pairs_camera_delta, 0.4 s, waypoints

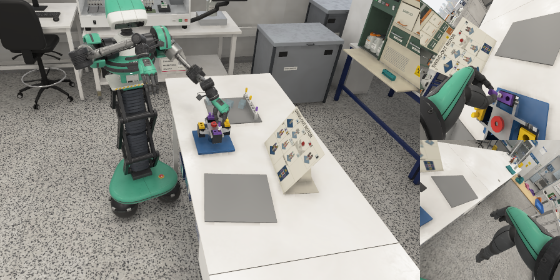R -278 -258 1601, -5 79 61, 46 56 -69, 96, tips 15 -12 123, 21 106 124, 4 106 125, -13 107 122, -28 104 102. L 54 -97 1839, -5 79 62, -84 -37 40, 3, tips 15 -34 124, 16 -59 126, 7 -45 62, -10 -42 56, -22 -42 51. Base. Camera 1245, 5 -79 -61

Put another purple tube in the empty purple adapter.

R: position x=+0 y=+0 z=+0 | L: position x=-2 y=+28 z=+21 rotation rx=-0.1 ry=+0.0 rz=+0.0 grip=-3 thumb thumb_x=+2 thumb_y=-12 thumb_z=-3 index index_x=+2 index_y=+12 index_z=-4 middle middle_x=+0 middle_y=+0 middle_z=+0 ring ring_x=+0 ring_y=+0 ring_z=+0 little little_x=+1 little_y=+1 little_z=+0 | base forward=+0 left=+0 turn_left=+0.0
